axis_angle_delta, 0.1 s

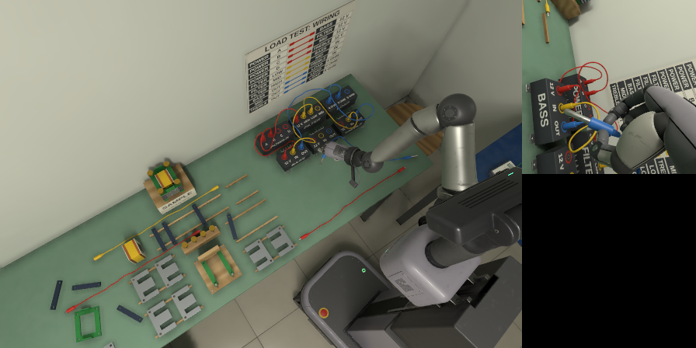R 496 -138 155, 46 -17 -87, 82 46 34, 2, tips 15 27 91, 16 46 92, 5 38 53, -8 36 47. Base. Camera 224 442 1329, 28 -28 -92, -68 -73 1

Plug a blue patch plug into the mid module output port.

position: 2.0 -4.2 0.3; rotation: -0.79 -0.44 0.42 13.2; gripper: 0.0; thumb: 0.0 0.5 -0.2; index: 0.0 -0.5 -0.3; middle: 0.0 0.0 0.0; ring: 0.0 0.0 0.0
